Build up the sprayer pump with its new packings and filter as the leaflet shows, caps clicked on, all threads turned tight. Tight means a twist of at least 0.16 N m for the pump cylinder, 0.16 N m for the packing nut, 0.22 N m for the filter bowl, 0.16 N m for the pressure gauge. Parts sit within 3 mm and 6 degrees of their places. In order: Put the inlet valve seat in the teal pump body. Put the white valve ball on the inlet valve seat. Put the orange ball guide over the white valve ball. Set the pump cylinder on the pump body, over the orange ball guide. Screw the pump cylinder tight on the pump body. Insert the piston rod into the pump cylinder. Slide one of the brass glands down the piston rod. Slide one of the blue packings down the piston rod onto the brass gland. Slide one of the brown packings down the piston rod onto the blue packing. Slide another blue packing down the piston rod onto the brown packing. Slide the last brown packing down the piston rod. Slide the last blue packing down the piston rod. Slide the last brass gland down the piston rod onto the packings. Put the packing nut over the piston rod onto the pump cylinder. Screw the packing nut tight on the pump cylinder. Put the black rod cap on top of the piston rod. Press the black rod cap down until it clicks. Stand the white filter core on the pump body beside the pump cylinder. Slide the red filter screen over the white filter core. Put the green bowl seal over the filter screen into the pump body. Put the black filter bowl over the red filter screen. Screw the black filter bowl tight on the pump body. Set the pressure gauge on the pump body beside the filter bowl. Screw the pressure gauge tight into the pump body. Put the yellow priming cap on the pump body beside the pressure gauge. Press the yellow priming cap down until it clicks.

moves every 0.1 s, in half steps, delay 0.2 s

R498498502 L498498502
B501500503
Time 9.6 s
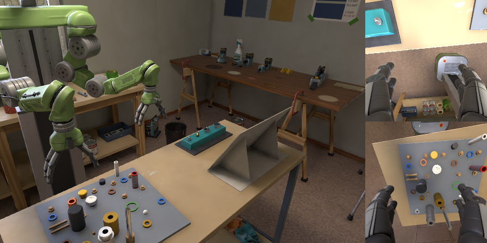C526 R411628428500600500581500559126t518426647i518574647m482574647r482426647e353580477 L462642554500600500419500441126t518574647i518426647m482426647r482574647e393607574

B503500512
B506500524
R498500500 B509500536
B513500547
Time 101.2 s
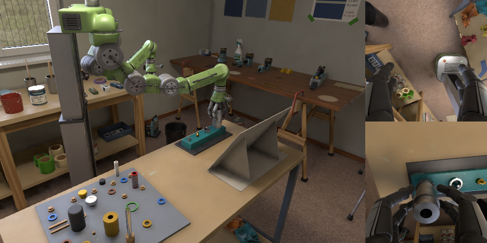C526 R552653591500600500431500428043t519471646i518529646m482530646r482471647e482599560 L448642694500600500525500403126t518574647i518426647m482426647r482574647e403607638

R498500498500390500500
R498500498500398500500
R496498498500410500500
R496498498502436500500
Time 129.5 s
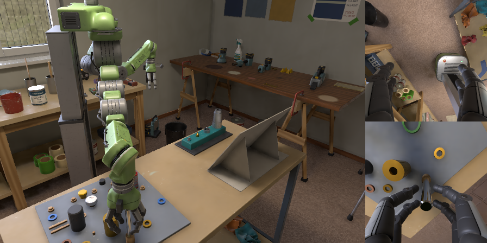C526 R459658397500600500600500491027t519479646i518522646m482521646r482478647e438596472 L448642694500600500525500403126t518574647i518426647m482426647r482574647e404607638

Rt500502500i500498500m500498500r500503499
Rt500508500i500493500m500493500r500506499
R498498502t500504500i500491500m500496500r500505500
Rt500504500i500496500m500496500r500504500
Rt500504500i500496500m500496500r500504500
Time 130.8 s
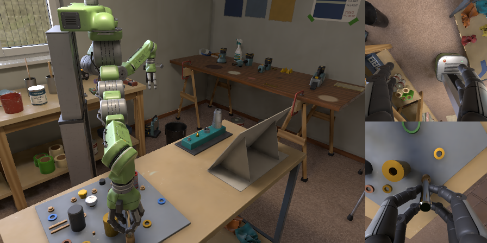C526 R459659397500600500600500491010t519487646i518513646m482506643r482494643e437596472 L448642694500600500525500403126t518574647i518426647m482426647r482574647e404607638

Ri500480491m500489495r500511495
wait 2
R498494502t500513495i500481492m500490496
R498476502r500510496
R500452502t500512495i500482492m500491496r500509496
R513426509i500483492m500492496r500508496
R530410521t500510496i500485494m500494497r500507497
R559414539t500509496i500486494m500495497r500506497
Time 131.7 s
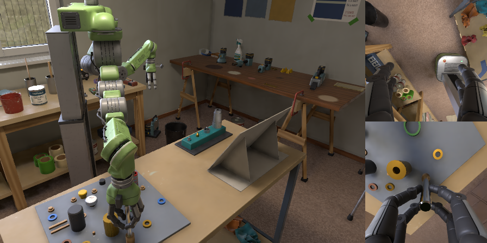C526 R459652397500600500600500491010t519487646i518513646m482506644r482494644e437595472 L448642694500600500525500403126t518574647i518426647m482426647r482574647e404607638

R584428555500498500500m500496498r500505498
R599444567502496500500i500487495r500504498
R600452571502496500500
R600460577e543482538
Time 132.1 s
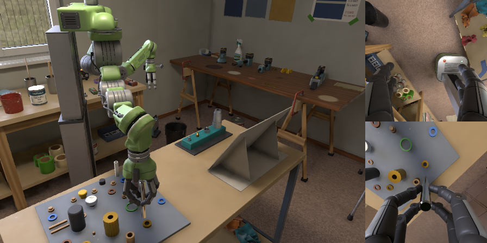C526 R473636406501600499600499492011t519486646i518513646m482507643r482494644e442589476 L448642694500600500525500403126t518574647i518426647m482426647r482574647e404607638

R595464582502498500500e541482540 Le500502500
R593468588502496500500
R591472590
R586474594500496500500
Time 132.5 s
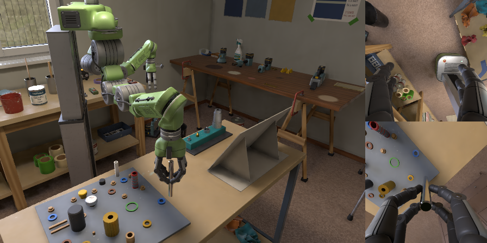C526 R491629420500600499600500494011t519487646i518513647m482506643r482494644e451586484 L448642694500600500525500403126t518574647i518426647m482426647r482574647e404607638

R584474595
R580476599502498498500
R576478603502498498500
R571478606502496498500
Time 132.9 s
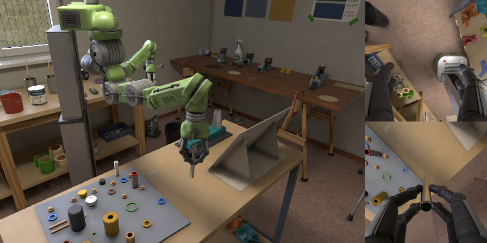C526 R513624442500600499600500496011t519487646i518513647m482506643r482494644e459585493 L448642694500600500525500403126t518574647i518426647m482426647r482574647e403607638

R569478608
R567480612500498500500
R563482614500496500500
R556484615
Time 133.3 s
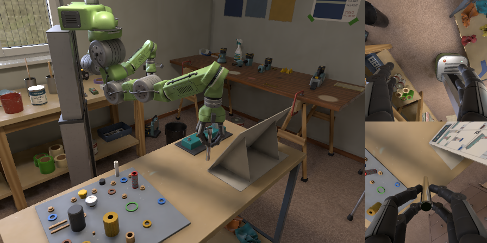C526 R528620464500600500600500498011t519487646i518513647m482506643r482494644e466583502 L448642694500600500525500403126t518574647i518426647m482426647r482574647e403607638

R552484617502498498500
R548484619502498498500
R544484620502496500500
R540486624
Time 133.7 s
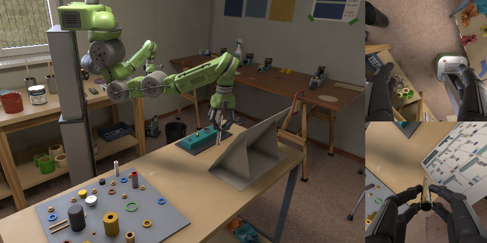C526 R541617489500600499600500500011t519487646i518513647m482506643r482494644e472582512 L448642694500600500525500403126t518574647i518426647m482426647r482574647e403607638

R535488625500496498500
R531488627
R525488627502498498500
R521488626502496500500
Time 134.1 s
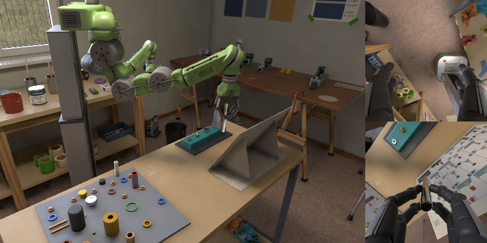C526 R548615511500600499600500502011t519487646i518513647m482506643r482494644e477581523 L448642694500600500525500403126t518574647i518426647m482426647r482574647e403607638

R517490628
R511492629
R507494629502498498500
R503494629502496498500
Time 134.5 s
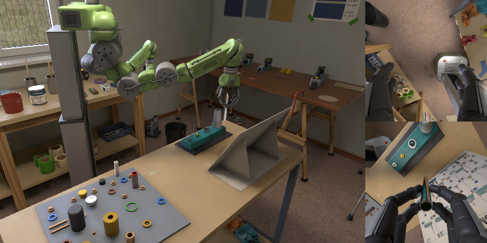C526 R554614542500600499600500504011t519487646i518513647m482506643r482494644e482579536 L448642694500600500525500403126t518574647i518426647m482426647r482574647e403607638

R497494626502496498500
R492498620502496500500
R489502605
R489506579502498498500
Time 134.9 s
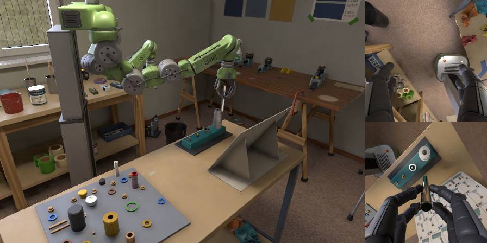C526 R555613569500600499600500507011t519487646i518513647m482506643r482494644e485578549 L448642694500600500525500403126t518574647i518426647m482426647r482574647e403607638

R492508549
R494504522t500508497i500486494r500505498
hold
hold
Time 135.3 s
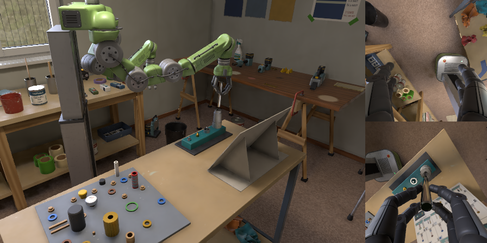C526 R553615585500600500600500508011t519487646i518513647m482506643r482494644e486580558 L448642695500600500525500403126t518574647i518426647m482426647r482574647e403607638

hold
hold
hold
hold
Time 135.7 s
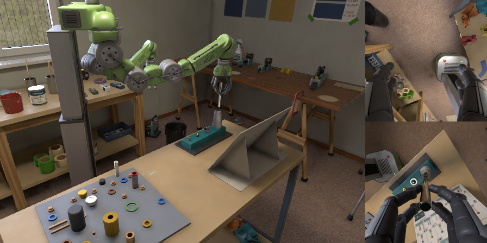C526 R553615585500600500600500508011t519486647i518513647m482506643r482494644e486581558 L448642694500600500525500403126t518574647i518426647m482426647r482574647e403607638

R497496494
Ri500487494r500504498
hold
Ri500487495
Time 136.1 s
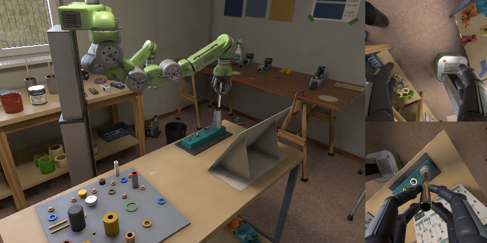C526 R553615584500600500600500508011t519486647i518513647m482506643r482494644e485581558 L448642694500600500525500403126t518574647i518426647m482426647r482574647e403607638

hold
R498500502
R497504508
R495510512
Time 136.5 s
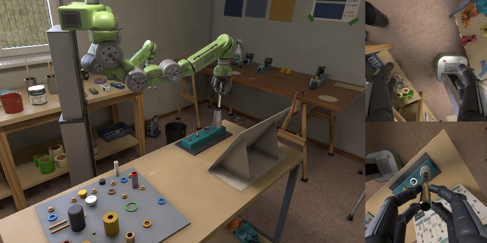C526 R553615584500600500600500508011t519486647i518513647m482506643r482494644e485581558 L448642694500600500525500403126t518574647i518426647m482426647r482574647e403607638

R495514510
R496514506
R498514502
R496514500
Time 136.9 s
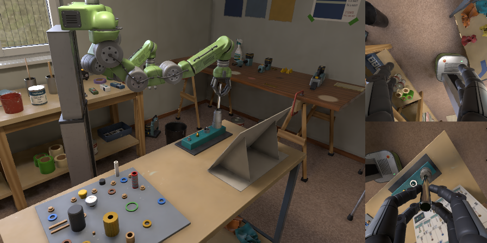C526 R553618586500600500600500508011t519486647i518513647m482506643r482494644e486583559 L448642694500600500525500403126t518574647i518426647m482426647r482574647e403607638

R496514498
R496510496
R498504498
R498498498
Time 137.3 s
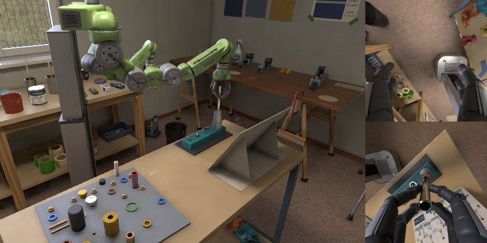C526 R553622587500600500600500508011t519486647i518513647m482506643r482494644e485586559 L448642694500600500525500403126t518574647i518426647m482426647r482574647e403607638

hold
hold
R496510498
R498524498
R498540498
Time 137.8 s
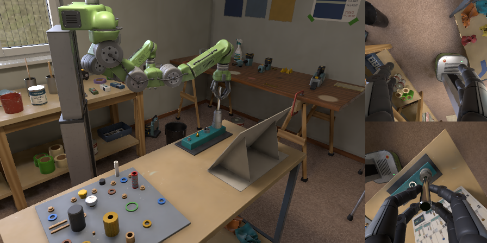C526 R553622587500600500600500508011t519486647i518513647m482506643r482494644e485586559 L448642694500600500525500403126t518574647i518426647m482426647r482574647e403607638

R498548498
R498548498
R498538498
R498526498
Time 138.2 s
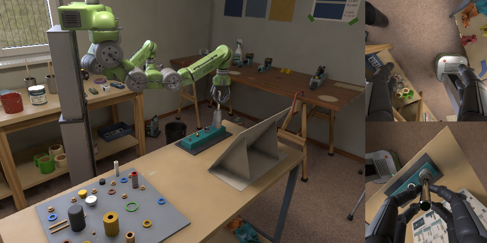C526 R553630587500600500600500508011t519486647i518513647m482506643r482494644e485593559 L448642694500600500525500403126t518574647i518426647m482426647r482574647e403607638

R498518498
R498508498
hold
hold
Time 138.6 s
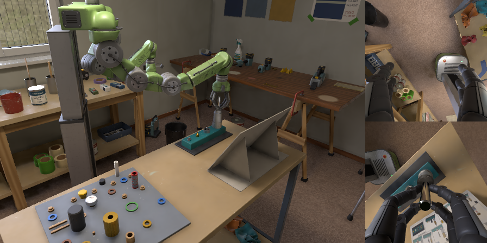C526 R553637587500600500600500508011t519486647i518513647m482506643r482494644e484597559 L448642694500600500525500403126t518574647i518426647m482426647r482574647e403607638

R496500498t500504498i500494497m500498499r500502499
Rt500499500i500499500m500499500r500501500
Ri500501500m500501500r500499500
Rt500499500i500502500m500502500r500498500
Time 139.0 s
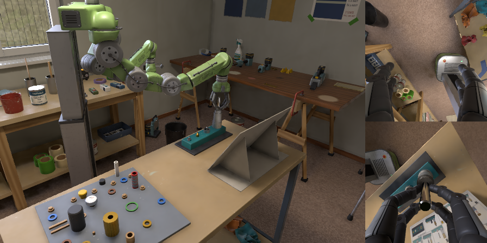C526 R553637587501600500600499508011t519486647i518513647m482507643r482494644e484598559 L448642694500600500525500403126t518574647i518426647m482426647r482574647e403607638

Rt500498500i500502500m500503500r500498500
Rt500497500i500503500m500503500r500497500
Rt500495500i500506500m500508501r500491501
Rm500509502r500490502
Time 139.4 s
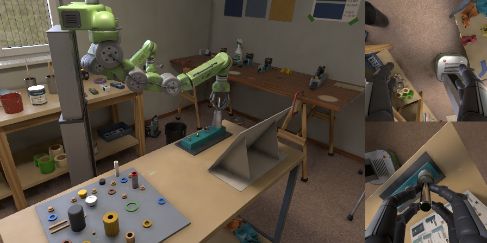C526 R553638587500600500600500508015t519484647i518515647m482508644r482492644e484598559 L448642694500600500525500403126t518574647i518426647m482426647r482574647e403607638

Rm500509502r500491502
Rm500506502r500494502
hold
hold
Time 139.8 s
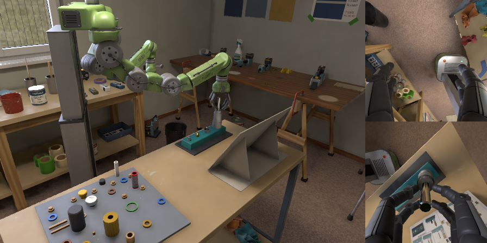C526 R553638587500600500600500508025t519479647i518520647m482516645r482484645e484598559 L448642694500600500525500403126t518574647i518426647m482426647r482574647e403607638

R498474500t500495500i500505500m500506500r500494500
R498446498500500502500
R499418494
R495408484
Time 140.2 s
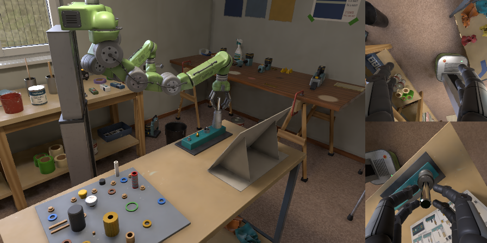C526 R553634587500600500600500508031t519477647i518523647m482522646r482477647e484597559 L448642694500600500525500403126t518574647i518426647m482426647r482574647e403607638

R490422447500492500500
R484448408500486500500
R478474382500480500500
R473492369500478500500
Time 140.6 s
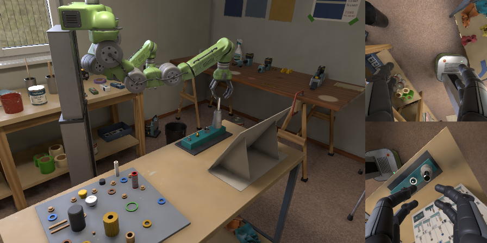C526 R553619583500600500600500510036t519474647i518526647m482526646r482474646e485585557 L448642695500600500525500403126t518574647i518426647m482426647r482574647e403607638

R471508365498476502500
R469514367498476502500
R467520371498478502500
R463524372498478502500
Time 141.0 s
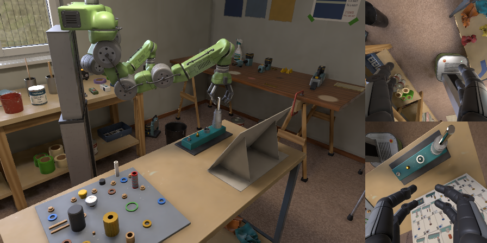C526 R548616557501600501597499525036t519474647i518526647m482526646r482474646e477582543 L448642694500600500525500403126t518574647i518426647m482426647r482574647e403607638

R459528372500478502500
R457530374500478502500
R454532376498478500500e460504456 Le502502500
R454532378498478500500e461510461
